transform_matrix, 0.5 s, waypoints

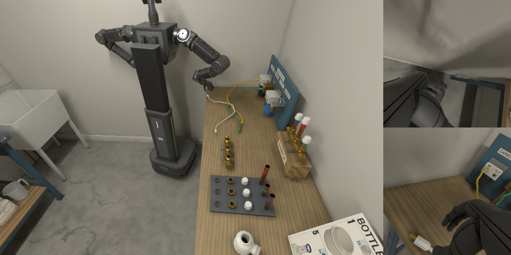R 211 -330 933, 19 8 -98, 55 -83 4, 33, tips 13 17 104, 20 62 105, 5 62 105, -9 33 56, -18 33 49. L 162 167 1020, -7 -96 -28, -46 -22 86, 81, tips 13 10 103, 18 -89 104, 3 -90 105, -11 -90 102, -24 -88 86. Base. Camera -1110 -741 1723, 68 31 -66, 37 -93 -5
right matrix: 0.810 0.554 0.189 0.211 0.549 -0.831 0.082 -0.330 0.203 0.038 -0.978 0.933; gripper: 0.033; thumb: 0.013 0.017 0.104; index: 0.020 0.062 0.105; middle: 0.005 0.062 0.105; ring: -0.009 0.033 0.056; little: -0.018 0.033 0.049
left matrix: 0.883 -0.464 -0.070 0.162 -0.192 -0.220 -0.957 0.167 0.429 0.858 -0.283 1.020; gripper: 0.081; thumb: 0.013 0.010 0.103; index: 0.018 -0.089 0.104; middle: 0.003 -0.090 0.105; ring: -0.011 -0.090 0.102; little: -0.024 -0.088 0.086
base: 0.000 0.000 0.000

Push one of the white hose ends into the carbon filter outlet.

right matrix: 0.800 0.566 0.200 0.214 0.564 -0.822 0.075 -0.327 0.207 0.052 -0.977 0.919; thumb: 0.013 0.016 0.104; index: 0.020 0.063 0.105; middle: 0.005 0.063 0.105; ring: -0.009 0.033 0.055
base: 0.000 -0.001 -0.001
